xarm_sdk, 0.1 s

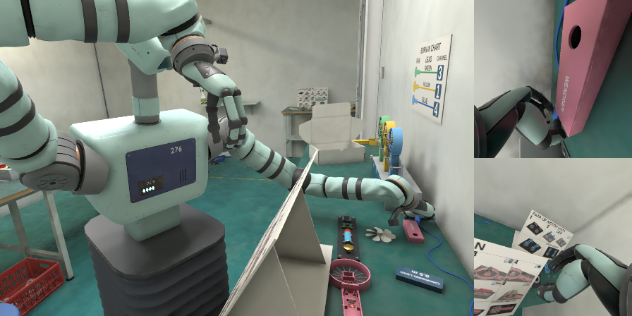R 431 -53 399, 0 0 -100, 99 -15 0, 35, tips 12 15 104, 18 63 106, 4 63 105. L 498 656 8, -36 59 -72, -85 -52 0, 5, tips 15 -26 90, 16 -50 91, 6 -37 55. Base. Camera 759 -317 485, -73 63 -27, 67 74 -7
right.set_servo_cartesian([431.2, -52.6, 399.2, -179.9, 0.2, 81.7])
right.set_gripper_position(372)
right.move_thumb(12.3, 15.0, 104.3)
right.move_index(18.0, 62.8, 105.6)
right.move_middle(3.7, 63.0, 105.2)
left.set_servo_cartesian([497.8, 656.5, 7.6, 179.8, 43.7, -58.7])
left.set_gripper_position(56)
left.move_thumb(14.9, -25.5, 90.2)
left.move_index(15.8, -49.8, 91.4)
left.move_middle(5.6, -37.1, 54.8)
base.move(0.0, 0.0, 0.0)

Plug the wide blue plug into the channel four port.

right.set_servo_cartesian([431.2, -52.5, 399.3, -179.9, 0.1, 81.7])
right.move_thumb(12.5, 14.8, 103.9)
right.move_index(18.0, 62.4, 105.6)
left.set_servo_cartesian([498.1, 656.3, 28.4, 180.0, 44.1, -58.5])
left.set_gripper_position(0)
left.move_thumb(15.9, -35.5, 86.2)
left.move_index(16.9, -39.8, 86.4)
left.move_middle(5.6, -37.1, 53.2)
